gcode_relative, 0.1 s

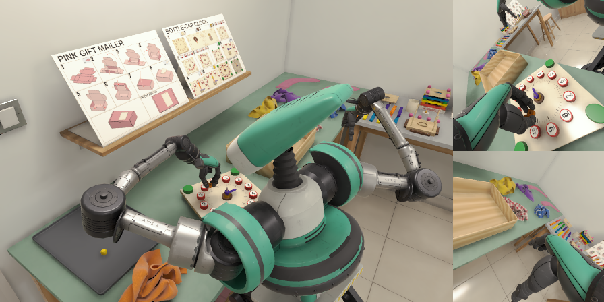R 223 -587 206, 1 2 -100, 65 -76 -1, 96, tips 15 -12 123, 21 106 124, 4 106 125, -13 107 122, -28 104 102. L 426 -15 122, -1 1 -100, 15 99 1, 9, tips 14 -34 124, 23 -57 126, 6 -59 125, -10 -42 56, -22 -42 51. Base. Camera -239 528 824, 61 -57 -55, -68 -73 1

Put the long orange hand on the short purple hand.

T2 G91 G1 X-7.4 Y-17.6 Z-2.0 A-0.3 B0.3 C-2.6 S0.0
